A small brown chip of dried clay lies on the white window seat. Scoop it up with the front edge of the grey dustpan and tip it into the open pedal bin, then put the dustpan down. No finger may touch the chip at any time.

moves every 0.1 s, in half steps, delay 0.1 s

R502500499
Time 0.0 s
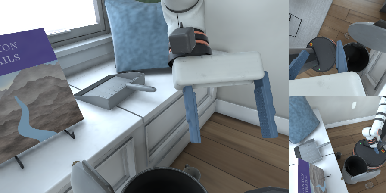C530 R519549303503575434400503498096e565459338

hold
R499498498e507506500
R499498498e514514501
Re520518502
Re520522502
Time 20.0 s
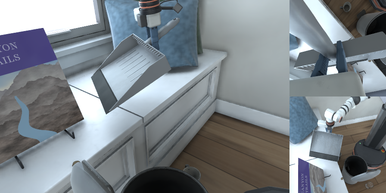C530 R508548415510599510542504410023e569487393

R504518463496468498500
R500520461495468499500
R497524458494468501500
R492526458493468504500
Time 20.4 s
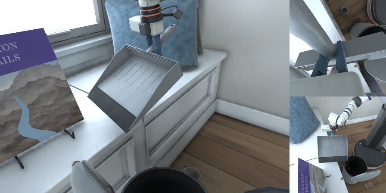C530 R509553407511599509564500423023e570491389

R487528457493468504500
R480532454494468506500
R475536452495468507500
R472538451495470507500
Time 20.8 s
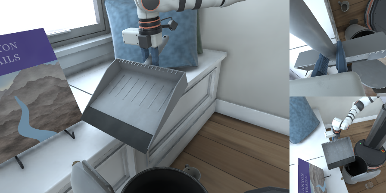C530 R506560397507599507582498442023e569498382

R471538454495472507500
R476530463496478505500
R481522472498486504500
R491510484498492504500
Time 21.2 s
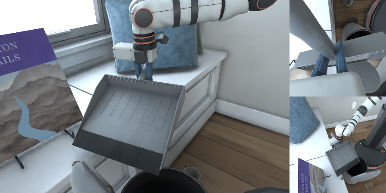C530 R500568389504600506591499459023e565503371

R499500494
hold
hold
R493500492498498501500
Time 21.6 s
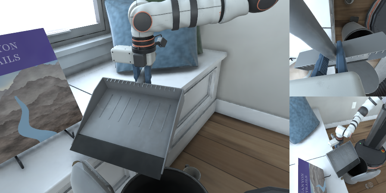C530 R500569387502600506592500462023e564504369

R486504483498496501500
R477508472498494501500
R471510466498492501500
R474514471498492501500
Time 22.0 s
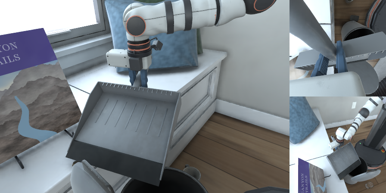C530 R496571383503600505594500465023e560504365

R484518479
R494518490
R501514497
R507508505
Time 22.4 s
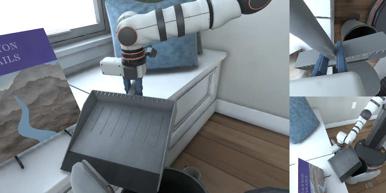C530 R493575380503600505595499468023e555503359

R513502511499504503500
R519498517498506501500
R522496522499506498500
R522496522500506500500
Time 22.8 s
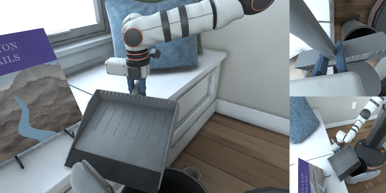C530 R495576383502600505594500465023e557504362

R527498519500508500500
R537498516500512500500
R545498514498516501500
R550498511498520501500
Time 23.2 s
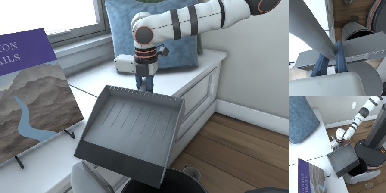C530 R502577387502600505590500457023e563505367

R553496509499520498500
R553498511499518498500
R551498517499516498500
R551498521500514500500
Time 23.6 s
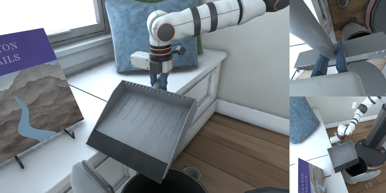C530 R514576390503600505583500444023e575505374

R550498527498510501500
R551498528497510499500
R549498529500510500500
R547500533500508500500
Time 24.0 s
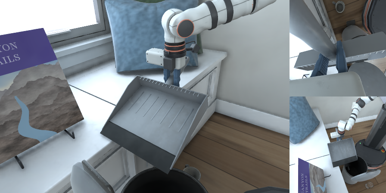C530 R525576397503600504577500437023e585499384

R546502536498504501500
R544502540498504501500
R543502542498504501500
R542504541497502502500
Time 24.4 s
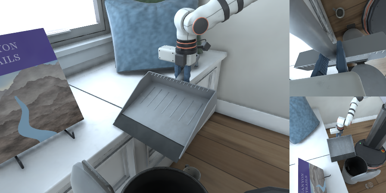C530 R535577405503600502575499433023e591489394

R541504539499502503500
R536504535499502503500
R531504530497502502500
R529504530
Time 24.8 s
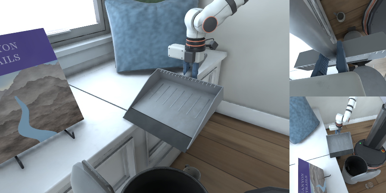C530 R543579414501600501574500432023e593480400

R529504530499502503500
R530504529498502504500
R530506529
R529508530498500504500
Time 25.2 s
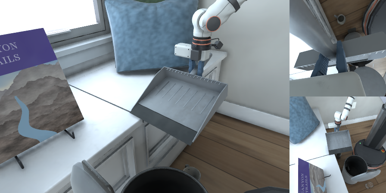C530 R550580421499600498573500431023e594476402

R529510530498502504500
R524510525496502505500
R522506518496502505500
R517502497494506506500
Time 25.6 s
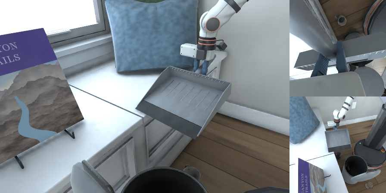C530 R556583427495600495572500431023e594476402

R513498479492510507500
R511496475492510507500
R506496478492508507500
R501498486496504505500
